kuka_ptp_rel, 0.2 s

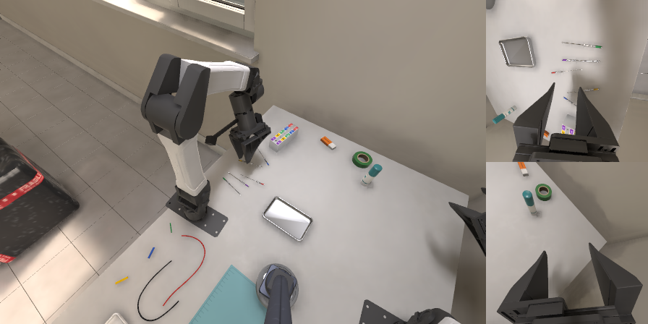R joints -23 -23 127 46 60 109, 367 -298 179, 59 29 -75, 72 -60 34, 75. L joints 0 3 113 73 67 -25, 261 249 85, -16 -39 -91, 35 83 -42, 42. Camera -97 37 636, 50 30 -81, 51 -86 0

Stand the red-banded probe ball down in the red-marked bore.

L: PTP_REL {A1 11.04, A2 0.32, A3 -2.03, A4 -0.52, A5 7.23, A6 -1.10}
L: GRIP(39.1)
